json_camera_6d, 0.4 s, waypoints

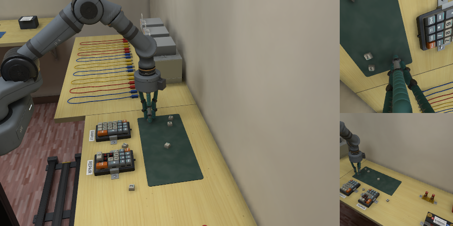R -82 15 1210, 1 84 54, -83 31 -47, 21. Base. Camera 687, -1 -84 -54
{"arm": {"position": [-0.082, 0.015, 1.210], "rotation": [0.565, 0.442, -0.697, -0.825, 0.314, -0.470], "gripper": 0.021}, "base": [0.000, 0.000, 0.000]}

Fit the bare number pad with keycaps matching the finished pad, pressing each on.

{"arm": {"position": [-0.085, -0.002, 1.193], "rotation": [0.550, 0.447, -0.705, -0.835, 0.307, -0.457], "gripper": 0.018}, "base": [0.000, 0.000, 0.000]}
